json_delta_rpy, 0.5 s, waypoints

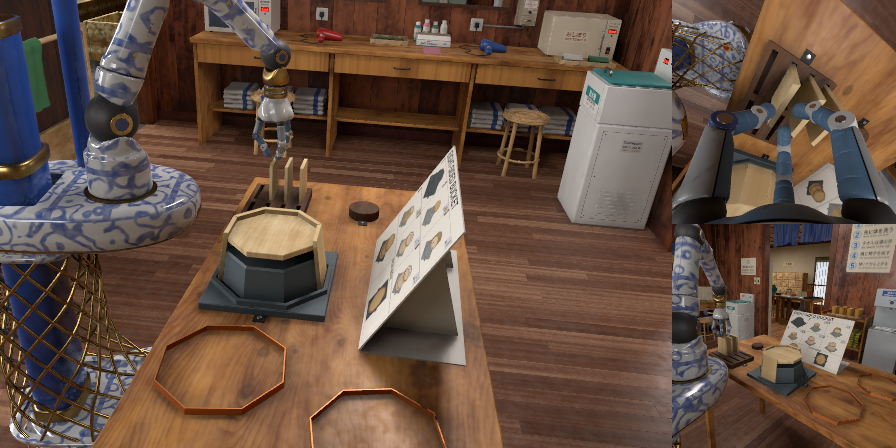R 406 203 145, 0 0 -100, 99 -16 0, 24, tips 0 -20 147, 17 10 146, -17 10 146. Base. Camera 451 -1262 684, 8 89 -45, 100 -6 5

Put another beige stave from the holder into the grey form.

{"arm": {"position": {"x": -0.1, "y": -0.5, "z": -10.9}, "rotation": {"roll": 0.2, "pitch": 0.0, "yaw": -0.2}, "thumb": {"thumb_x": 0.0, "thumb_y": 0.3, "thumb_z": -0.7}, "index": {"index_x": -0.5, "index_y": -0.4, "index_z": 0.0}, "middle": {"middle_x": 0.7, "middle_y": -0.4, "middle_z": 0.0}}}
